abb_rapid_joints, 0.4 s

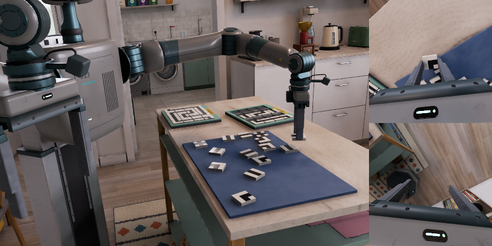R joints -7 114 17 123 -65 85 -143, 397 -451 259, 0 0 -100, 0 -100 0, 128. L joints 98 52 -109 85 -83 78 47, 645 419 65, 0 0 -100, 29 -96 0, 47. Torso joints 658. Base. Camera 817 -776 509, -45 84 -31, 89 45 -7
T_ROB_R: MoveAbsJ [-6.6,113.8,16.6,123.0,-64.9,85.0,-143.4], vmax, fine, tool0;
T_ROB_R: g_MoveTo 128.0;
T_ROB_L: MoveAbsJ [98.2,52.4,-109.3,84.6,-83.4,78.0,47.2], vmax, fine, tool0;
T_ROB_L: g_MoveTo 46.8;
Set_torso [657.5];
Set_base [0.0,0.0,0.0];

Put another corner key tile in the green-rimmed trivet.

T_ROB_R: MoveAbsJ [-6.6,113.9,16.6,123.0,-64.9,85.0,-143.4], vmax, fine, tool0;
T_ROB_L: MoveAbsJ [97.6,59.3,-108.2,79.5,-83.8,79.7,14.9], vmax, fine, tool0;
T_ROB_L: g_MoveTo 36.9;
